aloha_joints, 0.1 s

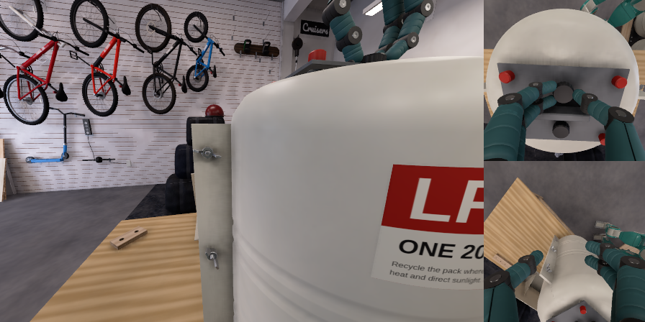R joints 117 54 -67 59 -80 113 27, 563 -229 1190, 0 1 -100, -99 -12 0, 60, tips 0 -39 146, 12 38 146, -12 37 147. L joints 121 47 -71 88 114 -101 25, 450 49 1149, -2 -3 -100, -69 72 -1, 21, tips 0 20 144, 12 -19 146, -12 -18 146. Torso joints 462. Base. Head 34 12. Camera 184 53 1063, 81 55 -21, 56 -83 0
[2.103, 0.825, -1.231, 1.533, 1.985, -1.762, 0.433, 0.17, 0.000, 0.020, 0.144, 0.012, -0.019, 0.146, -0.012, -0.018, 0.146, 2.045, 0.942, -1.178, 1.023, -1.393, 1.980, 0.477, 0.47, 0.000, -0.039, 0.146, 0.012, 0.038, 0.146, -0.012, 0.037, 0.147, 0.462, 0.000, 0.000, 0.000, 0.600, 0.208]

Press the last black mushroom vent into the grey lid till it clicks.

[2.101, 0.826, -1.231, 1.535, 1.984, -1.760, 0.433, 0.05, 0.000, -0.008, 0.131, 0.012, 0.006, 0.135, -0.012, 0.004, 0.136, 2.045, 0.941, -1.178, 1.022, -1.393, 1.980, 0.477, 0.47, 0.000, -0.039, 0.146, 0.012, 0.037, 0.146, -0.012, 0.038, 0.147, 0.462, 0.000, 0.000, 0.000, 0.601, 0.208]
